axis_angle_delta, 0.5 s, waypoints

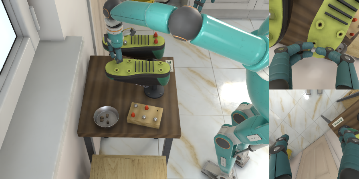R 420 -16 260, 0 0 -100, 0 100 0, 126, tips 0 -75 146, 12 74 147, -12 74 147. L 549 420 177, 0 1 -100, -87 50 0, 5, tips 0 12 129, 12 -9 131, -12 -10 131. Base. Camera -38 994 971, 41 -48 -77, -76 -65 1

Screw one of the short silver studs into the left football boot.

right position: 0.0 0.0 0.0
left position: -0.2 -0.3 -1.4; rotation: 0.02 0.00 1.00 4.0; gripper: 0.0; thumb: 0.0 -0.6 -0.3; index: 0.0 0.7 -0.4; middle: 0.0 0.7 -0.4
base: 0.0 0.0 0.0
